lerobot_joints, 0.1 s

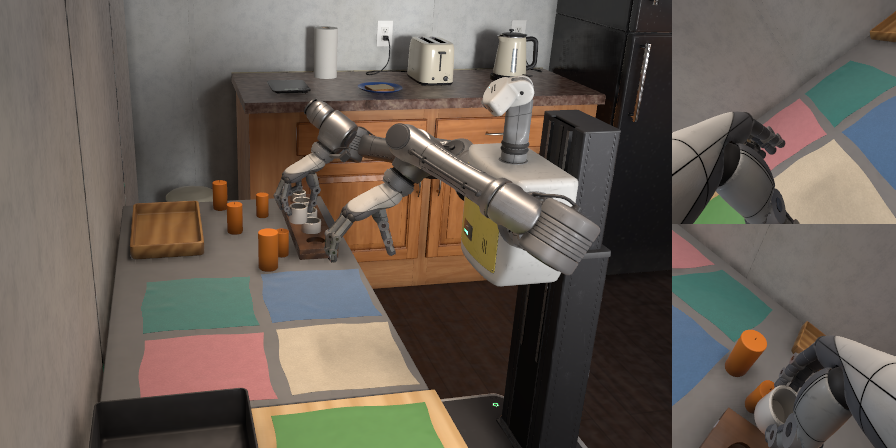R joints 58 67 -26 122 -113 98 -125, 535 -230 128, 1 0 -100, 100 2 1, 41, tips 14 21 134, 26 76 136, 6 79 135, -11 47 60. L joints 90 89 -56 122 -91 83 -124, 492 260 223, 0 0 -100, -100 0 0, 104, tips 9 10 133, 25 -112 135, 7 -113 135, -11 -113 131. Torso joints 535. Base. Camera 862 1627 853, -21 -90 -38, -98 22 3
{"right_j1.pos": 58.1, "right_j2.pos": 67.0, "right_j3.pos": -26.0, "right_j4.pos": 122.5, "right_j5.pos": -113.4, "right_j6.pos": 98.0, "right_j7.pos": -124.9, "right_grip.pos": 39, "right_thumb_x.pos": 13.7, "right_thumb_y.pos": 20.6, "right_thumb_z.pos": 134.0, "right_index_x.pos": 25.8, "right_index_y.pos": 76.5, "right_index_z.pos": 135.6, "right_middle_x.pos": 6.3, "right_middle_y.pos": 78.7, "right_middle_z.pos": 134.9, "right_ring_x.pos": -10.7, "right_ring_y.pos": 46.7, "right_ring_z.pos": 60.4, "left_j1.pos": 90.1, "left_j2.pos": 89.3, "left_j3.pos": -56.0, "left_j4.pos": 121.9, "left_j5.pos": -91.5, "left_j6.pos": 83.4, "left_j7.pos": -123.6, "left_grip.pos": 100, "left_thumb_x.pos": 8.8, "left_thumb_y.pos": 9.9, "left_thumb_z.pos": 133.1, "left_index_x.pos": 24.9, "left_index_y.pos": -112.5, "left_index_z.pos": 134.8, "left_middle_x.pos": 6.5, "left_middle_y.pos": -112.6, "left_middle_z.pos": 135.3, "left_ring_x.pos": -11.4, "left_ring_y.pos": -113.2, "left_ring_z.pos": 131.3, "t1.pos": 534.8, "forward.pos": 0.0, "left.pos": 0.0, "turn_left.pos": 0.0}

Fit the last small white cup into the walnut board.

{"right_j1.pos": 56.5, "right_j2.pos": 69.5, "right_j3.pos": -24.6, "right_j4.pos": 127.9, "right_j5.pos": -111.0, "right_j6.pos": 99.2, "right_j7.pos": -121.0, "right_grip.pos": 25, "right_thumb_x.pos": 12.7, "right_thumb_y.pos": 34.6, "right_thumb_z.pos": 131.0, "right_index_x.pos": 24.8, "right_index_y.pos": 68.5, "right_index_z.pos": 133.5, "right_middle_x.pos": 6.1, "right_middle_y.pos": 71.8, "right_middle_z.pos": 132.9, "right_ring_x.pos": -10.6, "right_ring_y.pos": 46.8, "right_ring_z.pos": 60.4, "left_j1.pos": 90.1, "left_j2.pos": 89.2, "left_j3.pos": -56.0, "left_j4.pos": 121.8, "left_j5.pos": -91.5, "left_j6.pos": 83.5, "left_j7.pos": -123.6, "left_grip.pos": 100, "left_thumb_x.pos": 8.8, "left_thumb_y.pos": 9.9, "left_thumb_z.pos": 133.1, "left_index_x.pos": 24.9, "left_index_y.pos": -112.5, "left_index_z.pos": 134.8, "left_middle_x.pos": 6.5, "left_middle_y.pos": -112.6, "left_middle_z.pos": 135.3, "left_ring_x.pos": -11.4, "left_ring_y.pos": -113.2, "left_ring_z.pos": 131.3, "t1.pos": 534.8, "forward.pos": 0.0, "left.pos": 0.0, "turn_left.pos": 0.0}
